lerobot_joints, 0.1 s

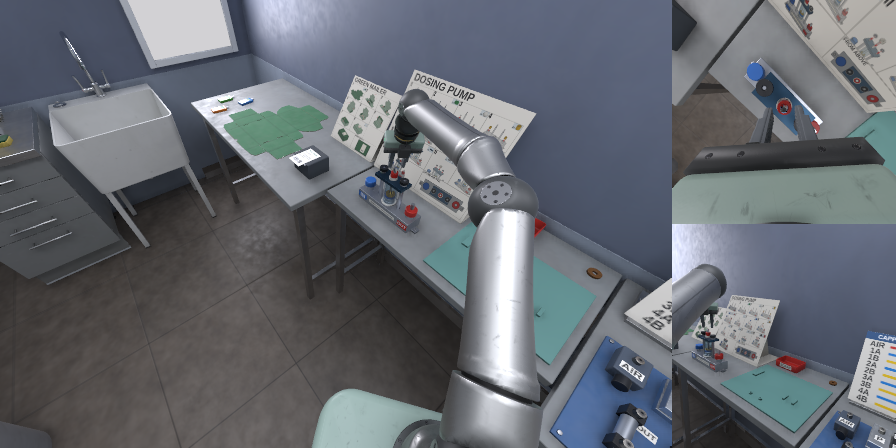R joints 8 65 60 47 -57 73 20, 776 159 211, 27 6 -96, 21 -98 0, 31. Torso joints 577. Base. Camera 9 170 729, 65 17 -74, 25 -97 0
{"j1.pos": 8.1, "j2.pos": 64.6, "j3.pos": 60.2, "j4.pos": 47.2, "j5.pos": -57.0, "j6.pos": 72.7, "j7.pos": 20.2, "grip.pos": 28, "t1.pos": 576.8, "forward.pos": 0.0, "left.pos": 0.0, "turn_left.pos": 0.0}

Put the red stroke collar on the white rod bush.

{"j1.pos": 10.0, "j2.pos": 60.9, "j3.pos": 62.8, "j4.pos": 49.4, "j5.pos": -56.6, "j6.pos": 75.7, "j7.pos": 21.0, "grip.pos": 45, "t1.pos": 576.3, "forward.pos": 0.0, "left.pos": 0.0, "turn_left.pos": 0.0}
